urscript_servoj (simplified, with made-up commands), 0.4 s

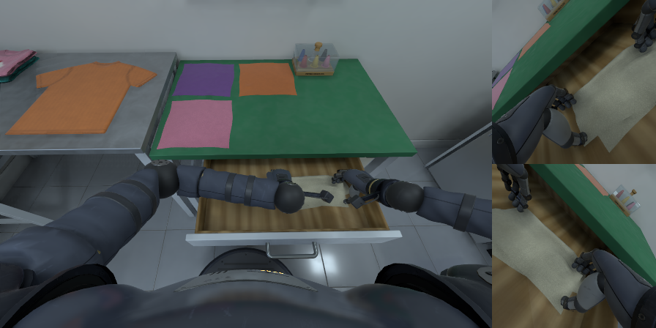R joints 33 85 -76 124 18 -32 65, 390 -337 666, 2 1 -100, 98 22 2, 62, tips 15 8 124, 21 86 125, 4 85 125, -12 86 121, -27 88 110. L joints 53 0 -96 100 14 -96 95, 393 -123 667, 2 0 -100, -100 7 -2, 62, tips 15 -8 124, 21 -85 125, 4 -85 126, -13 -86 122, -28 -88 109. Torso joints 567. Base. Head 0 57. Camera 120 0 1265, 54 0 -84, 0 -100 0
right: servoj([0.5769, 1.4892, -1.3309, 2.1618, 0.3099, -0.5593, 1.1366])
right: rq_move(90)
right: set_thumb([0.015, 0.008, 0.124])
right: set_index([0.021, 0.086, 0.125])
right: set_middle([0.004, 0.085, 0.125])
right: set_ring([-0.012, 0.086, 0.121])
right: set_little([-0.027, 0.088, 0.110])
left: servoj([0.9209, 0.0049, -1.6768, 1.7453, 0.2525, -1.6679, 1.6632])
left: rq_move(90)
left: set_thumb([0.015, -0.008, 0.124])
left: set_index([0.021, -0.085, 0.125])
left: set_middle([0.004, -0.085, 0.126])
left: set_ring([-0.013, -0.086, 0.122])
left: set_little([-0.028, -0.088, 0.109])
set_torso([0.567])
set_base([0.000, 0.000, 0.0000])
set_head([-0.0015, 1.0015])

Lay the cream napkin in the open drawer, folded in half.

right: servoj([0.5738, 1.4847, -1.3317, 2.1557, 0.3036, -0.5578, 1.1401])
left: servoj([0.9156, 0.0046, -1.6802, 1.7362, 0.2473, -1.6585, 1.6639])
left: rq_move(89)
left: set_index([0.021, -0.086, 0.125])
set_base([0.000, 0.000, 0.0001])
